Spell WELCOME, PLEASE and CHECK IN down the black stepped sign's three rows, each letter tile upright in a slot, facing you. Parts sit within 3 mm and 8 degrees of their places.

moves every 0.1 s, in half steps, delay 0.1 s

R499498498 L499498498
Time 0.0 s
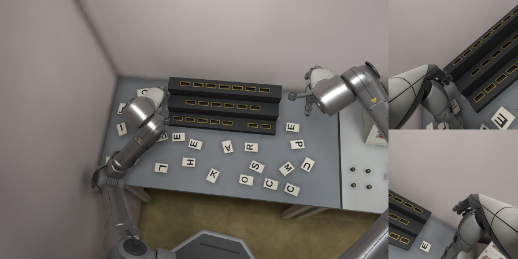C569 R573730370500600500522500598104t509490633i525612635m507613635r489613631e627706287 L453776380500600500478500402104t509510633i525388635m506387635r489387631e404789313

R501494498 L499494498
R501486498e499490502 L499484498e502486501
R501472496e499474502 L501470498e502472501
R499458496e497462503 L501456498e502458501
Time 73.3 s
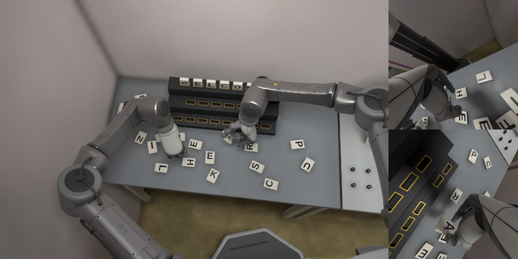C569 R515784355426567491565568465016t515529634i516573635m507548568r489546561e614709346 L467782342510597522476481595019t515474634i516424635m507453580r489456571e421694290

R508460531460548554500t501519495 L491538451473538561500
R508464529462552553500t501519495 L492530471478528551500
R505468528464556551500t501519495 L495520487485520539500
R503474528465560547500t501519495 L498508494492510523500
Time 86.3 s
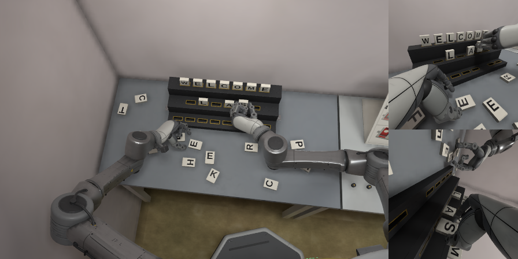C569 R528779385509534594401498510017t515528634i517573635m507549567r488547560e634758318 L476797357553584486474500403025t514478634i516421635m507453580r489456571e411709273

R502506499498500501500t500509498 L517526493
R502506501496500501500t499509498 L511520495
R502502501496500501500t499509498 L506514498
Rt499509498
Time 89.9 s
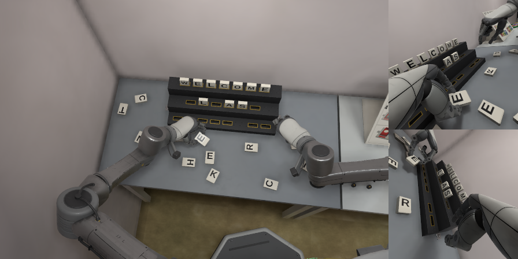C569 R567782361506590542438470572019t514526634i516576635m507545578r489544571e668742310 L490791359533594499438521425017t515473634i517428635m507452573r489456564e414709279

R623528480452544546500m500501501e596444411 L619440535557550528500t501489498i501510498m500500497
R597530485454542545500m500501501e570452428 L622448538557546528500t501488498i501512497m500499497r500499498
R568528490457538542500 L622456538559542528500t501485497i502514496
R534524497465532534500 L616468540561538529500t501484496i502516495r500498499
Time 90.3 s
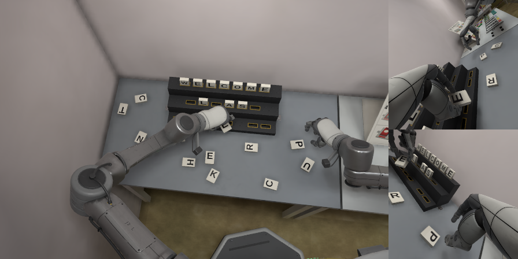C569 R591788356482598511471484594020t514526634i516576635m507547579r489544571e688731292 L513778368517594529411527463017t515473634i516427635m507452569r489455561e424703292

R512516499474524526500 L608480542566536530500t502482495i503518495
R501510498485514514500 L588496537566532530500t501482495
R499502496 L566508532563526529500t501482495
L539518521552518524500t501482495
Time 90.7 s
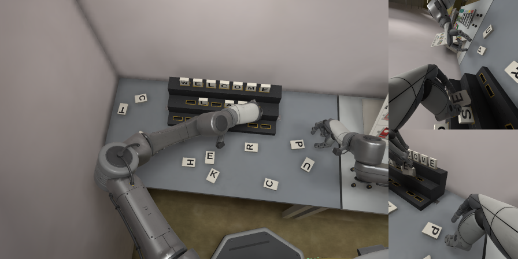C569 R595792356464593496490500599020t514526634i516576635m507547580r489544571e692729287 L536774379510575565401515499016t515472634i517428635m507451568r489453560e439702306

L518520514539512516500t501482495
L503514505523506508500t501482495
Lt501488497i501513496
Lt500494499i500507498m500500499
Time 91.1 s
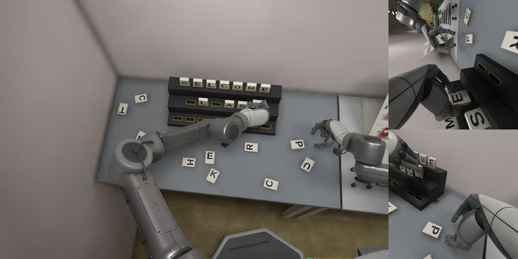C569 R595792355464593496490500600020t514526634i516576635m507547580r489544571e692730287 L541777384509555583401500511016t515472634i517428635m507451568r489453560e445707309

Lt500494499
hold
Lt501492498
R498498499 L495498497
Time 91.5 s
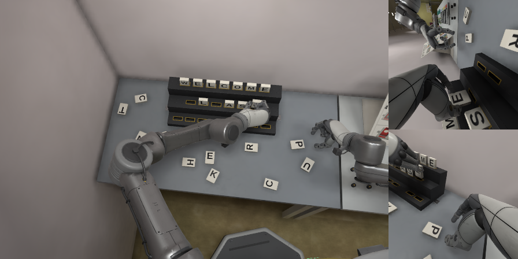C569 R595792355464593496490500600020t514526634i516576635m507547580r489544571e692730287 L541777384509554583401500511018t515473634i517428635m507451567r489453560e445707309

R495498497
R495498497 L495498497
hold
hold
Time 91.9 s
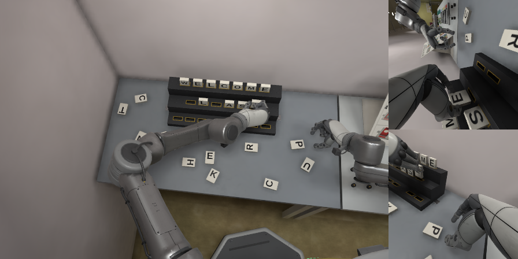C569 R595792355464593496490500600020t514526634i516576635m507547580r489544571e691730287 L541777384509555583401500511018t515473634i517427635m507451567r489453560e445707308

hold
R481512497t500497500i500503500 L505504495503500503500
R464526495t500496500i500504500 L507510494504500509500
R459534494 L505510495
R466534497 L501508496t501492498i501508498m500500501e512492507
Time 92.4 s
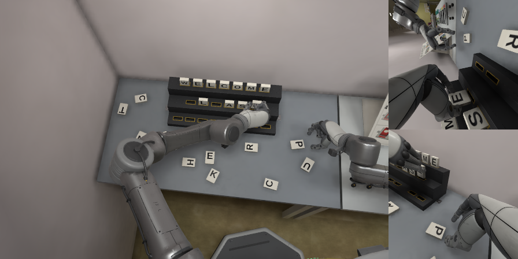C569 R591795355464593496490500600023t514524634i517578635m507547580r489544571e689734288 L541778383507553584401497511018t515473634i517427635m507451567r489453560e447705310

R472532495 L497506497t501493499e510502506
R480528495 L497504497t501492498e502508499
R488524495 L499506496498498501500t501492499i501507499e502512499
R495518497 L499504498496498501500t501492499e504510501
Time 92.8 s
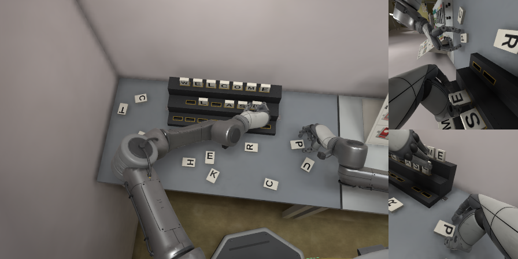C569 R585802355464593496490500600026t514522634i516580635m507547580r489544571e684743289 L541780383507553584401496511018t515473634i517428635m507451568r489453560e448704311

R499512496 L500502500496500501500t501492499e502510499
R499502498 Lt501493498e499506498
hold
L499498496
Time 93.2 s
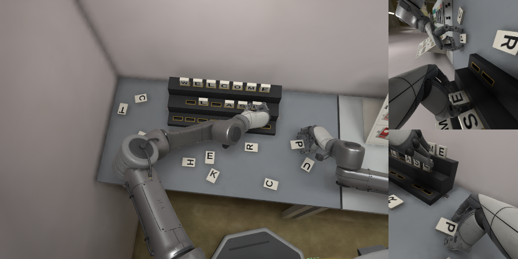C569 R585805355464593496490500600025t514522634i516580635m507547580r489544571e683744288 L542781384506555583401495510017t515473634i517427635m507451568r489453560e449705311

Rt501502500i500498500 L499500496t500495499i500506498
R499500498t501505500i500495500 L499504496t500498500i500502500
R499502498 L499510498t500500501i500499500
Rt501504500i500495500 L499508496t500501500
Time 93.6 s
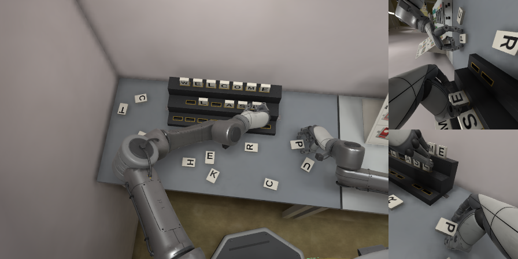C569 R585805355464593496490500600023t514523634i517578636m507547580r489544571e683744288 L541781384506555583401495510018t515473634i516427635m507451568r489453560e449705311

R498504499t501504500i500495500 L498502494
Ri500495500 L497498482
R499502498t501504500i500494500 L496496470498498499500t500499500
R499500498t500505499i500495499 L489488466485486491500
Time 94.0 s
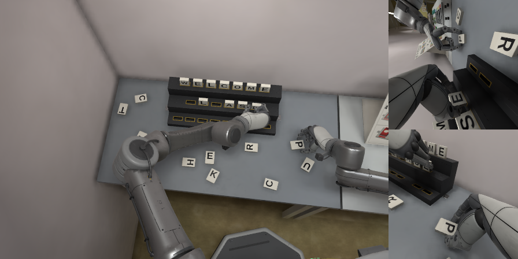C569 R585805355464593496490500600019t514525634i517573636m507547580r489544571e683744288 L541783382506555583401495510020t514475634i517426635m507451568r489453560e449706311

Rt501512497i501488496m500500497r500500497 L479480466471474485500i500499500m500501504r500502504
R499498498t502520495i503482494 L449476464457460476500m500501506r500503507e470440487
R497492497503498497500t501519495i502484495m500500496r500500497 L417478460449450470500m500500506r500503507e444446469
R486472493513490488500t501516496i502487496m500500497r500500497 L386484462448448466500m500500507r500501506e417466445
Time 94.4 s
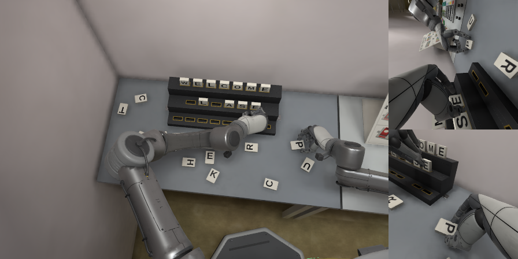C569 R585805355464593496490500600017t515526634i517571635m507547578r489544569e683744288 L536780375499570572400506493019t515474634i517425635m507452571r489455564e445696310

R468450490523480477500t500510498i500492498m500500497r500500497 L367494467452448465500m500500502r500501504e405488428
R438426485531472467500t500509498i501492498m500500497r500500497 L357498476456452466500m500500502r500500503
R412414482536468464500t500511498i501489497m500500497r500501497e439506582 L356506480458454468500m499500502
R395412484536468464500t501513497i502487496m500500497r500501497e414512597 L356510486463456468500r500500501
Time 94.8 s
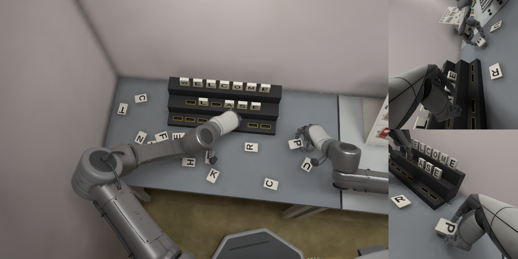C569 R580796354477597506477489597017t515526634i516572635m507547574r489544565e680744294 L511779367498591542414520453019t515474634i517425635m507452576r489457570e427692296

R385420489533470467500t501516497i502485496m500500497r500501497e391514603 L356514488465456468500m500500502
R379430495529472470500t501518495i503484495m500500497r500501497e374510603 L355516491464454466500m500500502
R376436502527474470500t501520495i503482495m500500497e364504598 L353520491464452464500
R376444510526476473500t501520495m500501498r500501499e360490591 L357524492465448460500
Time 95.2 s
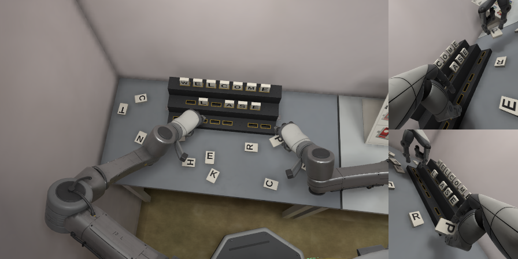C569 R558780352497596527453475585017t515527634i517571635m507547570r489545562e659747314 L481783364512598517439521424019t515474634i517424635m507453579r489457571e412695278

R376452514526476473500t501516496i502485496m500501498r500501499e360478580 L368530493464444458500
R374462523526476473500t500510498i501490498e365470567 L396530496466444457500
R376468531526476474500t500511498i501488497e370462555 L427528497471448460500
R378478538526476474500t500514497i501486496e381456544 L464524497479458468500
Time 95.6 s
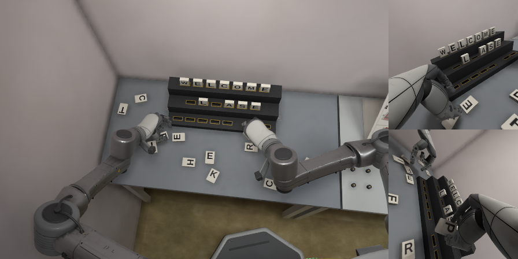C569 R532769357511588546434472570017t515527634i517572635m507548568r489546560e630743331 L455788362538592501478511403019t515474634i517424635m507453580r489457571e407699267

R381488544526474474500t501516496i502484495e389454533 L489518499486468477500
R383498551526474474500t501518495i502482494e395454524 L504508499493482487500
R387508559528472474500t501519495i503482494e400460514 L506502498497494497500
R393516565530470471500t501520495e406462506
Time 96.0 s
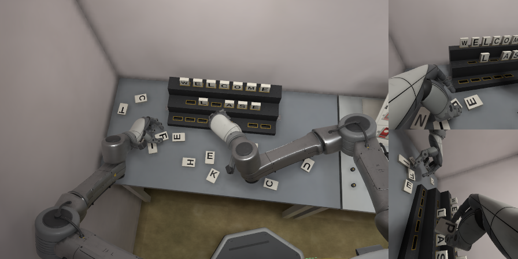C569 R506766367518575564418475552017t515527634i517571635m507548567r489547560e605734338 L450792362555584502503500400019t515474634i517424635m507453580r489457571e406704264

R399528572532468471500t501520495e411468499
R416538572533468469500t501519495e421476492
R433544567535466468500t501519495e435486488
R462540551530468471500t501519495
